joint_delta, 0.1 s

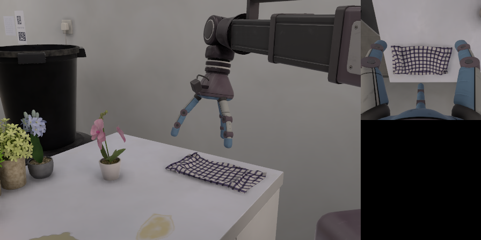R joints -9 132 132 10 -97 -5, 707 147 1092, -15 16 -98, 96 27 -11, 142, tips 0 -82 146, 71 41 147, -71 41 146. Torso joints 852. Camera -77 369 1367, 94 -18 -28, -19 -98 0

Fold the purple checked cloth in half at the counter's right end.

R500501501500500500500t500500500i500500500m500500500
